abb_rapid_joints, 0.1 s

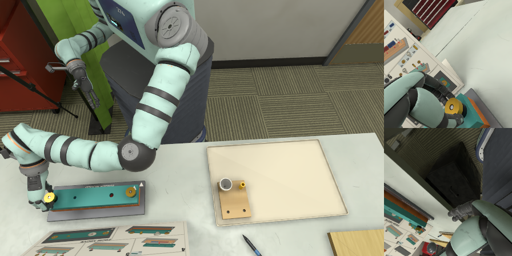R joints -9 18 -21 134 -138 75 -52, 307 -19 134, 43 87 25, -21 36 -91, 81, tips 13 -10 103, 18 89 104, 3 90 105. L joints 67 37 -62 86 77 -125 152, 579 178 87, 0 0 -100, -62 -79 0, 23, tips 13 -21 105, 18 -56 105, 4 -57 105. Torso joints 220. Base. Camera 417 578 792, -38 -33 -87, -69 72 3
T_ROB_R: MoveAbsJ [-8.9,17.8,-21.0,134.3,-137.7,74.8,-52.2], vmax, fine, tool0;
T_ROB_R: g_MoveTo 80.6;
T_ROB_R: Set_thumb [12.6,-10.3,103.3];
T_ROB_R: Set_index [17.8,89.0,104.3];
T_ROB_R: Set_middle [3.4,89.6,105.3];
T_ROB_L: MoveAbsJ [67.0,36.8,-61.5,86.0,76.5,-125.1,151.7], vmax, fine, tool0;
T_ROB_L: g_MoveTo 23.5;
T_ROB_L: Set_thumb [12.5,-20.6,104.6];
T_ROB_L: Set_index [18.1,-56.5,105.4];
T_ROB_L: Set_middle [3.6,-56.9,105.1];
Set_torso [219.5];
Set_base [0.0,0.0,0.0];

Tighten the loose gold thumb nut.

T_ROB_R: MoveAbsJ [-8.9,17.8,-21.0,134.4,-137.8,74.8,-52.1], vmax, fine, tool0;
T_ROB_L: MoveAbsJ [65.3,43.2,-62.9,93.2,66.6,-107.5,128.4], vmax, fine, tool0;
T_ROB_L: g_MoveTo 8.7;
T_ROB_L: Set_thumb [13.5,-28.5,103.3];
T_ROB_L: Set_index [18.0,-51.4,104.3];
T_ROB_L: Set_middle [3.6,-56.1,104.9];
